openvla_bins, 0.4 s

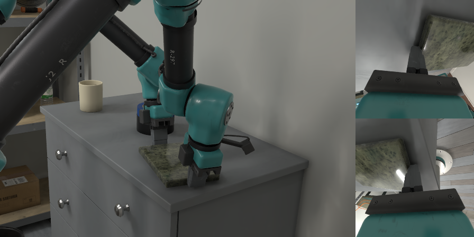R 42 138 968, -13 85 52, 35 53 -77, 0. L -49 66 1164, 6 99 10, 38 7 -92, 0. Camera 1299, 4 -95 -31

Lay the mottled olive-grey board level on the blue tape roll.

130 95 117 128 128 128 0 129 94 117 128 128 128 0
